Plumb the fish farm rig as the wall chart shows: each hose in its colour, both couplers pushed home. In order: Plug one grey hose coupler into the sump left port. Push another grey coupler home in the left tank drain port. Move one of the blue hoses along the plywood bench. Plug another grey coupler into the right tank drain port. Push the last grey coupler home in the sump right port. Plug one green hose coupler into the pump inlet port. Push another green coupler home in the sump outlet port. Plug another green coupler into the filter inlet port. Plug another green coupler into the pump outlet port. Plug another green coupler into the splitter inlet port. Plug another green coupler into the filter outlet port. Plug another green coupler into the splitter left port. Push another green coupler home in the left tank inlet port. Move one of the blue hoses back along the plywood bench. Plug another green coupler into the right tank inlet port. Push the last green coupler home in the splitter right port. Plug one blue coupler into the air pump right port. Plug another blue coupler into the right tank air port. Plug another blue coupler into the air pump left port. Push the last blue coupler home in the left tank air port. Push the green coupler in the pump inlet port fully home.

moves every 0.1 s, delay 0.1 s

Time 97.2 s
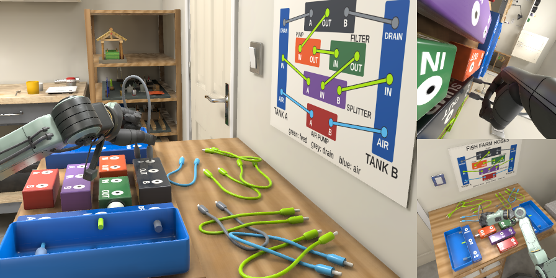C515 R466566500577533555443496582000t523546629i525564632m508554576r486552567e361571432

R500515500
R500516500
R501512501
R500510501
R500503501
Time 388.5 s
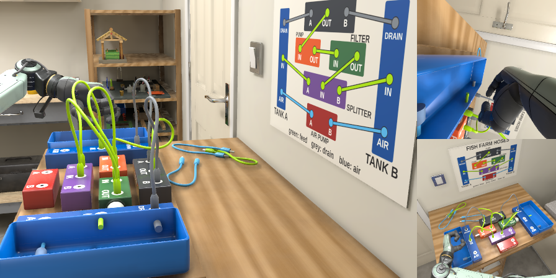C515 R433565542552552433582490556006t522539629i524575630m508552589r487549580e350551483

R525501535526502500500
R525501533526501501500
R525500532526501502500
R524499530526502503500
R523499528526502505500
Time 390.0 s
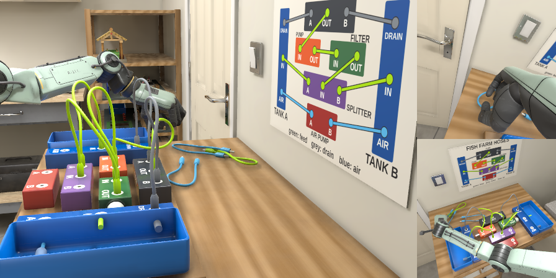C515 R469581580513594533599489494006t522539629i524575630m508552589r487548580e379530490

R510512497510505508500
R505506498506503505500
hold
hold
R500502500
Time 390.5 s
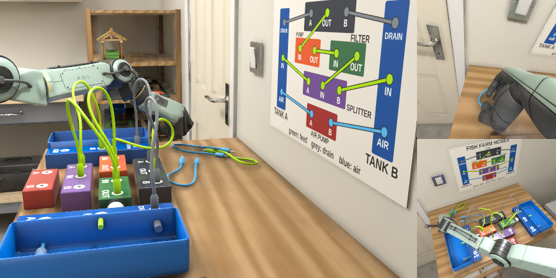C515 R472584580507591542599498488006t522539629i524575630m508552589r487549580e382529489

R500509501500500499500
R500515503
R500517503
R500514502
R500512501501501500500
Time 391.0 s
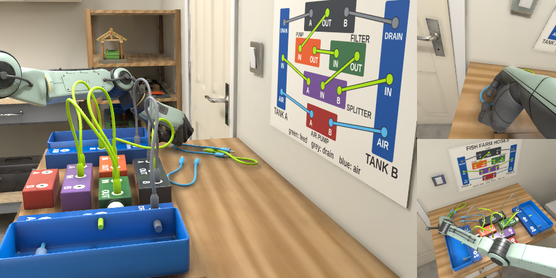C515 R472591581508591542599497488006t522539629i524575630m508552589r487549580e383526491

R500510500
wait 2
Ri500499500
R500500500t499503500i500495500
hold
Rt500504500i501495500
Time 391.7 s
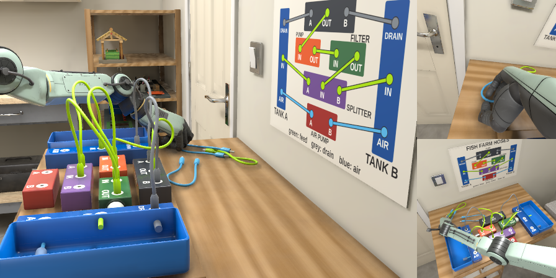C515 R472593581508590543599497487003t522540628i524572631m508552589r487549580e384525492

Ri501495500
Rt500503500i501495500
Rt500503500i500495500
Rt500504500i500495500
Rt500504500i501495499
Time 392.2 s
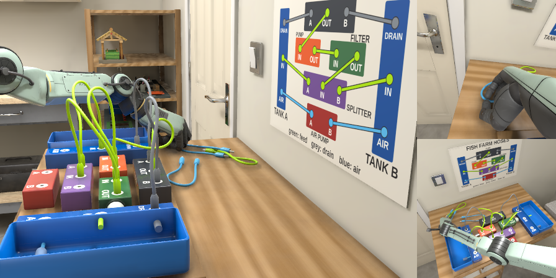C515 R472593581508590543599497487000t522543629i525566631m508552589r487549580e384525492

Rt500505500i501497499
Rt501509495i502491494m500500498r500500498
Rt502517490i503483488m500500496r500500496
Rt504525484i505475482
Rm500500496r500500496
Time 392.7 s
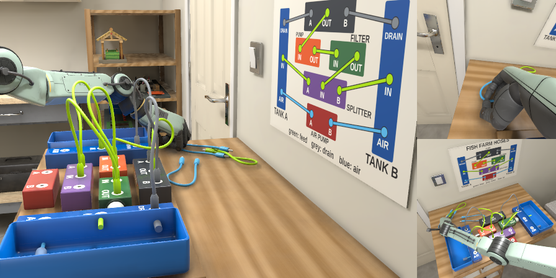C515 R472593581508590543599497487000t522545629i526564631m508552586r487549577e384525492

Rm500500496r500500497
Rt504525484m500500496r500500497
R500499500m500500496r500501497
R500491500m500500496r500501497
R500482500t504523485i505478483m500500496r500501497
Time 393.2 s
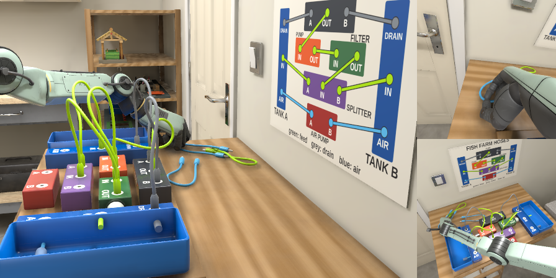C515 R472593581508590542599498487000t522545629i525563631m508552580r487549572e383526491

R500474499t503520488i504481487m500500497r500501497
R500470498500500501500t502516491i503485490m500500497r500501497
R504465496502500504500i503484490m500501498
R508461492503500507500t503518489i504482487m500502499r500502498
R512458487503500508500t503521487i504480485r500501499
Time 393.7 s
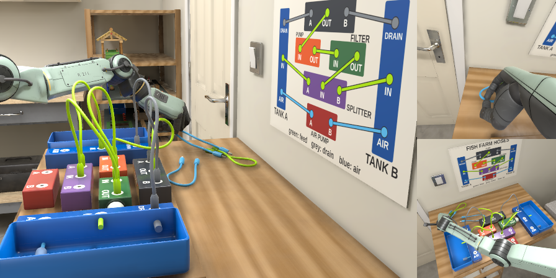C515 R473577580505590544599501487000t522545629i525563632m508553575r487551567e384528488

R515456483504500508500t504523485i505478483
R516455480504500508500t504525484i505476482
R516456479504500508500r500500501
R516456479504500508500
R516457479504499508500
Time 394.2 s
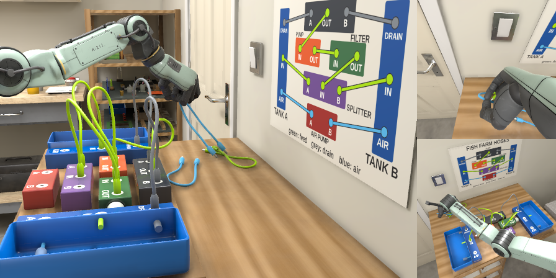C515 R479555571493586550598515487000t522546629i525563631m508554575r487552567e392524485

R515457478504499507500
R515457477504499507500
R514457477505499508500
R514457477505500507500
R513458477504500507500
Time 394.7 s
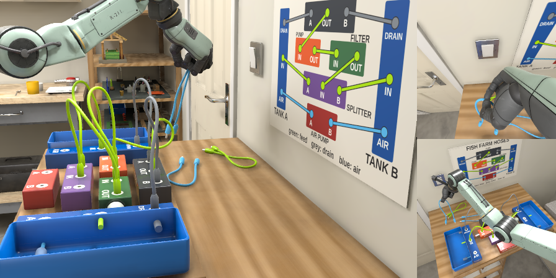C515 R487528558480579558595531490000t522546629i525563631m508554575r487552567e406511478

R512460477504499507500
R511465480504499506500t504523485i505478483
R509471483503500505500i505479484
R506478487502500503500t503519489i504482488m500500499r500501499
R504484491502500502500t502515492i503486491m500500498r499501498
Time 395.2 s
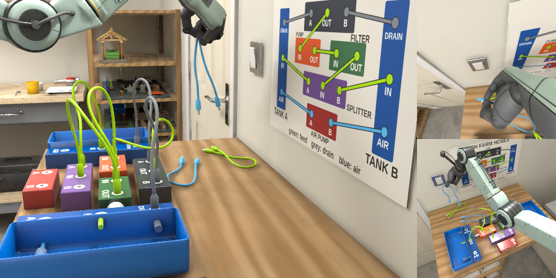C515 R493509547472572564591542493000t522546629i525563631m508554575r487552567e415499473

R502492497t502513493i503488492m500500499
R501498499r500499500
Rm500500501
hold
Rm500500501r500500501
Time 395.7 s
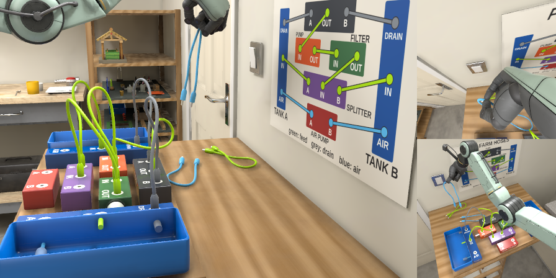C515 R494506546471571565590543493000t522545629i525563632m508554574r486552566e416498472

hold
hold
hold
hold
hold
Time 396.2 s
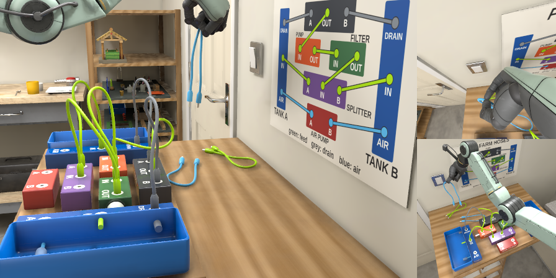C515 R494506546471571565590543493000t522545629i525563632m508554575r486552567e416498472

hold
hold
hold
hold
hold
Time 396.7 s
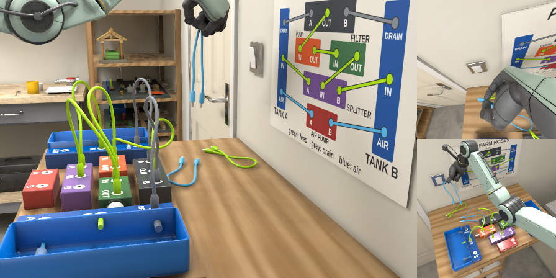C515 R494506546471571565590543493000t522545629i525563632m508554575r486552567e416498472

hold
hold
hold
hold
R500502492499503500500
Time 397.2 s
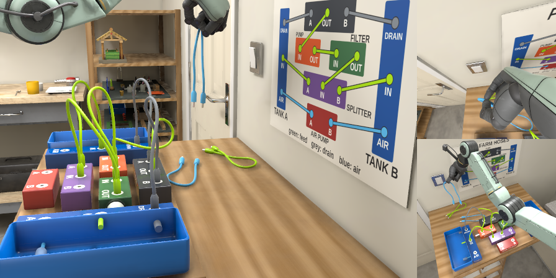C515 R494506546471571565590543493000t522545629i525563632m508554575r486552567e416498472

R501505483497506499500
R502507474495509499500
R502509468494512499500t502515491i503485490
R502511462493514498500t503518489i504483488m500500501
R501513459493515498500t503520488i504481486
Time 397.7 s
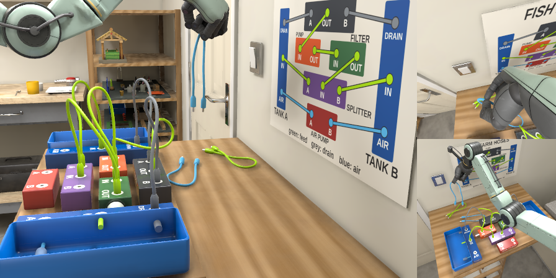C515 R495509535481575563589540478000t522545629i525563632m508554575r486552567e414505469

R501513458493516498500t504522486i505479484
R501513457492516498500t504524484i505477482
R501514457492516498500t504525483i505476481
R501514457492517498500
R500513457492517498500
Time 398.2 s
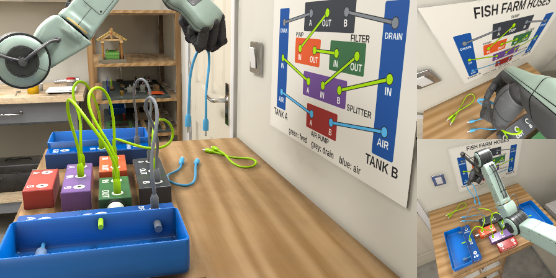C515 R497518508506584554577531444000t522546629i525563632m508554576r486552567e409521464

R500513458493516498500
R499514458493517498500
R500514457492517498500
R500513458492517498500
R500513458493517498500i505476481
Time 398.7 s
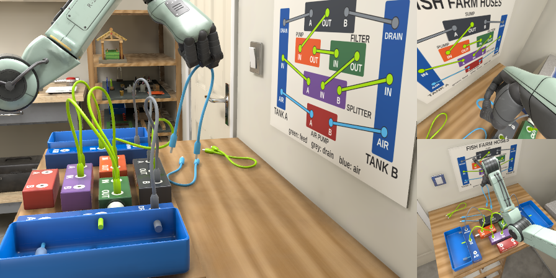C515 R497525484525589538556519419000t522546629i525563632m508554576r486552567e405529459

R501514458492517497500
R502514459492517497500
R503514460492516497500
R505514462493516497500
R508514467494515497500
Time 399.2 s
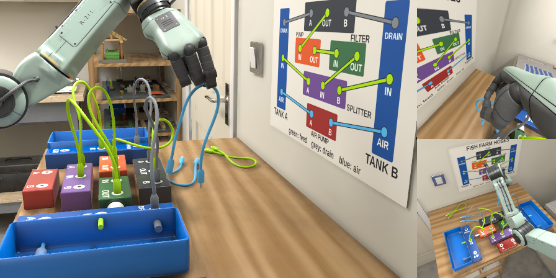C515 R498532462537591518531506405000t522546629i525563632m508554576r486552567e402535455

R511512472494512497500
R513512474496507499500
R515512475
R516512475t504523486i505478484
R516512474t504525484i505476482
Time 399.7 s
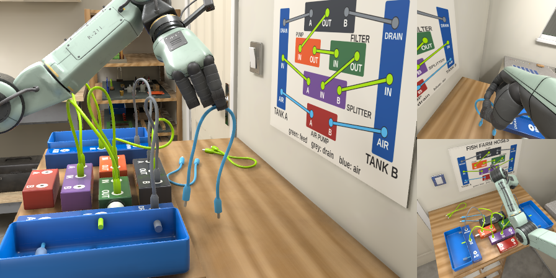C515 R506540444542591504514498401000t522546629i525563632m508554576r486552567e404535448

R516513473i506476481
R518514472
R520516468500500499500
R522520465i506476481
R521525465
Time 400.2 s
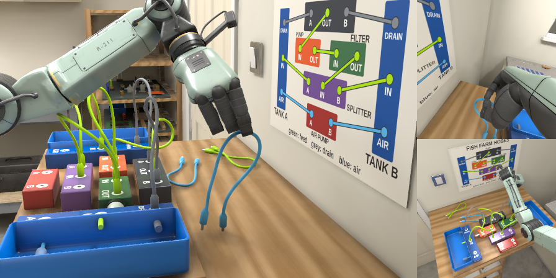C515 R516548427542591504514498401000t522546629i525563632m508554576r486552567e407534439

R520529467
R518533471
R516536475
R513540478
R511542482
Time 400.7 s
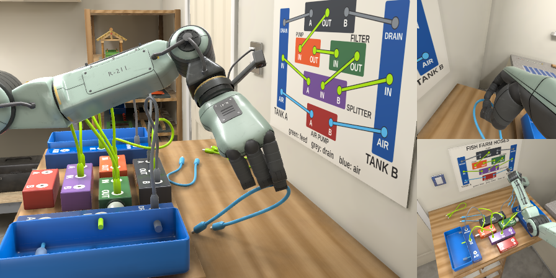C515 R527566411542591504514498401000t522546629i525563632m508554576r486552567e410532431

R509542486
R507539490
R504533493
R502526497
R500520499
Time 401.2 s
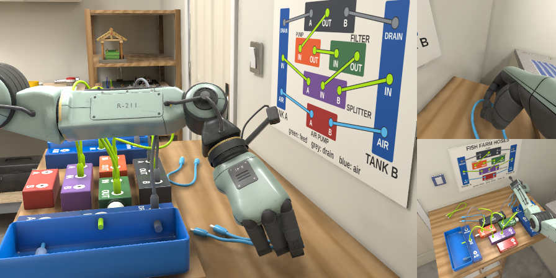C515 R531588404542591504514498401000t522546629i525563632m508554576r486552567e413528428

R500514500
R500508500t504523485i505477483
Rt504519488i505481486m500500498r500501499
Rt503516491i504484489m500501497r500501498
Rt502512494i503487492m500500498
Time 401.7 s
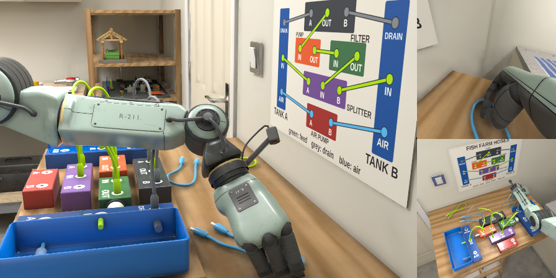C515 R531593404543590504514498401000t522546629i525563632m508555575r486553567e414527428

Rm500500501r500499500
Rt502508495i502493494m500499504r500498503
R500499500t501500498i500503497m500498510r500496508
Rt501494499i499510498m500498512r500497512
Rt501493500i499510499m500501509
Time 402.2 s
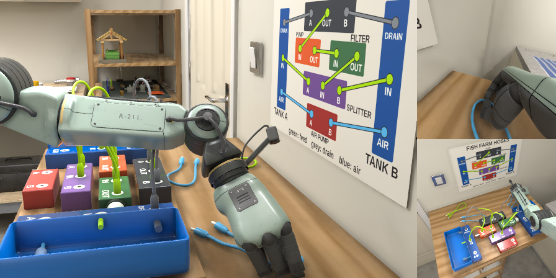C515 R531593404543590504514498401000t522545628i525566630m508553581r486549572e414527428

Rt500494501m500500503r500500506
Ri500502501m499500503
hold
Rm500500502
hold
R500499500
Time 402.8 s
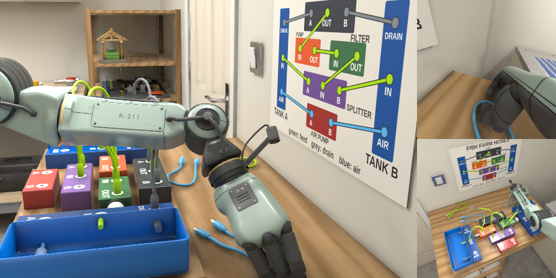C515 R531593404543590504514498401006t522538629i524575631m508553589r486548580e414527428

R500495500
R500491500
R500485501
R500480502500498501500
R500482507501491504500
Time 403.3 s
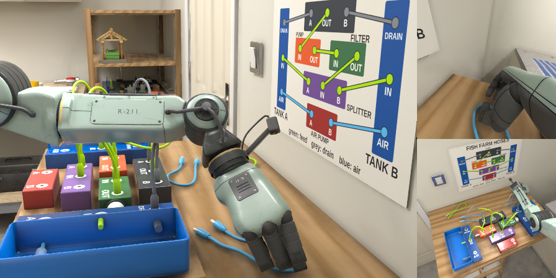C515 R531586405542591504515498401006t522538629i524575631m508553589r486548580e413529428

R500487515502484508500
R500489529502479510500
R499489542503478510500
R497490549503479509500
R497489550503479508500
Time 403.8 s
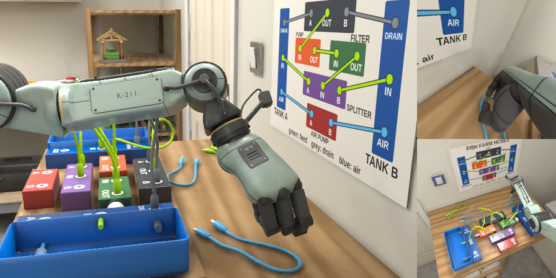C515 R529580423521596520550507414006t522538629i524574631m508553589r486548580e412529431

R496490550503480508500
R495490550503481507500
R494491550503481506500
R493491551503482506500
R493492551503483506500
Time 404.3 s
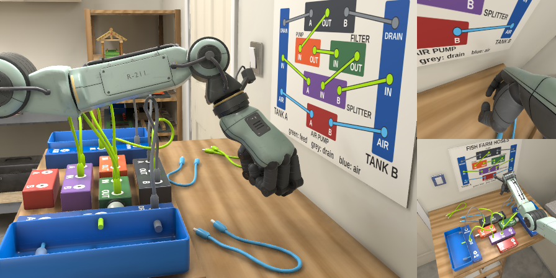C515 R526575449502596528574518435006t522538629i524574631m508553589r486548580e414525436

R492493551502483505500
R490494551502483503500
R488495550502483503500
R487496550502484502500
R486496551502484501500
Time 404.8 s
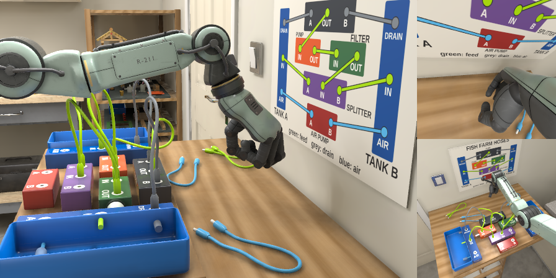C515 R519571480484595528591526466006t522538629i524574631m508553589r486548580e416518448

R484498550502484501500
R484498549502485500500
R483499548502485498500
R481500549502485498500
R480501548502485498500
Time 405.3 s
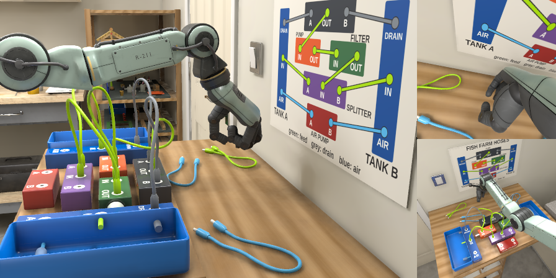C515 R509571508477594525597525495006t522538629i524574631m508553589r486548580e413518459

R480501548502485497500
R479502547503485497500
R478502547503486497500
R477502547503486496500
R476503546503486496500
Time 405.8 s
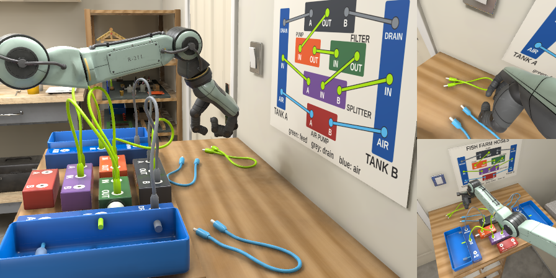C515 R497572535476595521595518524006t522538629i524574631m508553589r486548580e408518469

R476503543503487496500
R479503539503488496500
R484502530503490497500
R489501521503493498500
R494501510
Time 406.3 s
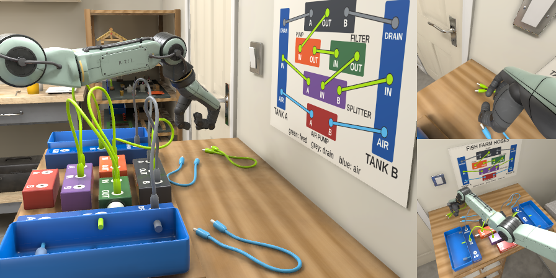C515 R487573553478595520589511544006t522538629i524574631m508553589r486548580e404518475

hold
hold
R500500499500500500500
B501500500
B508500500
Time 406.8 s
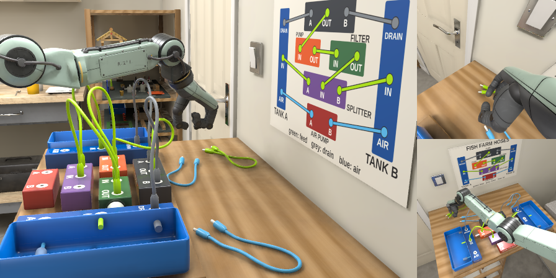C515 R486573555478595521589511545006t522538629i524574631m508553589r486548580e403519476

B522500500
B535500500
B542500500
B542500500
B536500500
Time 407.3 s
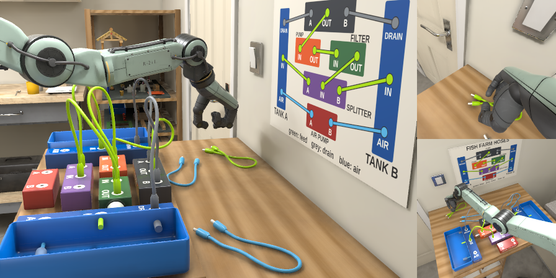C515 R503574558478595521589511545006t522538629i524574631m508553589r486548580e417519479

B525500501
B511500501
hold
hold
hold
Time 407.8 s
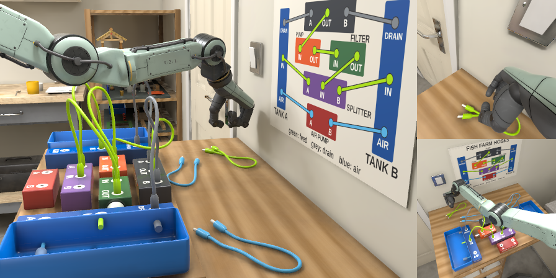C515 R510573560478595521589511545006t522538629i524574631m508553589r486548580e428519482

hold
hold
hold
hold
R499509500
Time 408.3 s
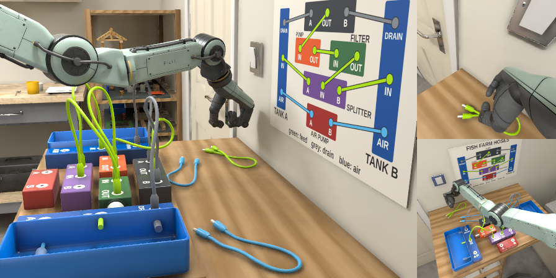C515 R511574560478595521589511545006t522538629i524574631m508553589r486548580e428519482

R500520500
R501523500
R501519500
R500511499
hold
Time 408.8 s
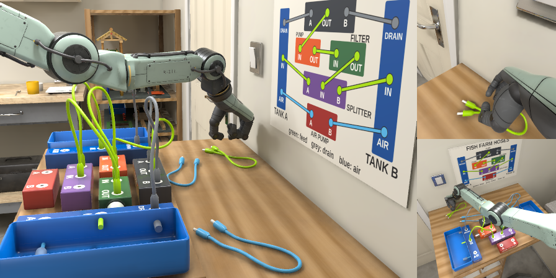C515 R511583560477595521589511545006t522538629i524574631m508553589r486548580e428518482

hold
hold
R497504500501502497500
R493507499502503495500
R491509498502504494500
